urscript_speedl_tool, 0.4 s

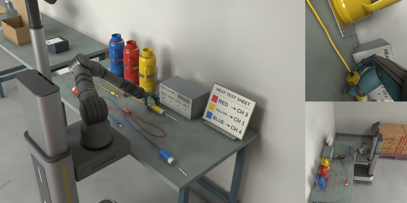R 12 1066 1640, 38 90 -19, 70 -15 69, 45, tips 13 10 104, 18 68 105, 3 68 105. Base. Camera 1083, 0 53 85, 100 -1 0

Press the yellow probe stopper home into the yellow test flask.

speedl(in_tool([0.000, 0.000, 0.000, 0.00, 0.00, 0.00]), a=5)
rq_move(154)
set_thumb([0.000, 0.016, 0.000])
set_index([0.000, -0.018, 0.000])
set_middle([0.000, -0.016, 0.000])
set_base([0.000, 0.000, 0.000])
